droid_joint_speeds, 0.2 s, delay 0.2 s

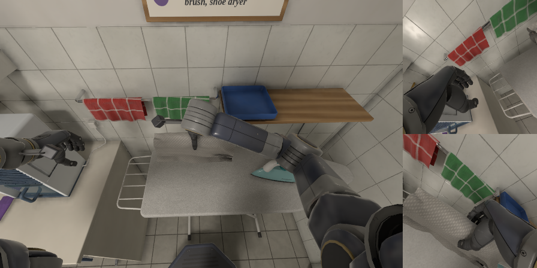R joints 13 63 -69 104 27 -106 70, 478 -6 1232, 1 0 -100, 100 -5 1, 47, tips 16 2 124, 21 64 126, 4 63 126, -13 62 122, -28 90 109. L joints 100 70 -77 121 66 -70 16, 409 372 1252, 9 0 -100, -100 0 -9, 37, tips 15 -21 124, 21 -73 125, 4 -73 125, -13 -73 122, -28 -74 109. Torso joints 827. Base. Camera 110 -3 1683, 64 -4 -77, -7 -100 0

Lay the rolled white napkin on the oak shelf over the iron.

[0.31, 0.19, 0.09, 0.27, 0.27, -0.11, -0.08, 0.67, 0.000, 0.000, 0.000, 0.000, 0.000, 0.000, 0.000, 0.000, 0.000, 0.000, 0.000, 0.000, 0.000, 0.000, 0.000, 0.00, 0.01, 0.01, 0.00, 0.01, 0.00, 0.00, 0.62, 0.000, 0.000, 0.000, 0.000, 0.000, 0.000, 0.000, 0.000, 0.000, 0.000, 0.000, 0.000, 0.000, 0.000, 0.000, -0.002, 0.000, 0.000, 0.00]
